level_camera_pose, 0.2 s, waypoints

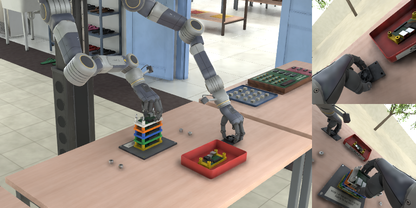R -10 755 1771, 2 100 -7, 73 -6 -68, 46, tips 15 16 124, 23 77 125, 6 77 125, -10 42 56, -22 42 51. L 331 866 1811, 0 100 0, -72 0 70, 47, tips 15 -16 124, 23 -78 126, 7 -78 125, -10 -40 67, -21 -39 60. Base. Camera 1686, 0 37 93, 100 -1 0
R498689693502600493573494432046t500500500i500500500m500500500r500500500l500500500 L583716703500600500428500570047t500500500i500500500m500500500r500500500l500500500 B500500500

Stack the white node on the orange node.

Rt500499500m500501500 L583716703500600500428500570048l500501499
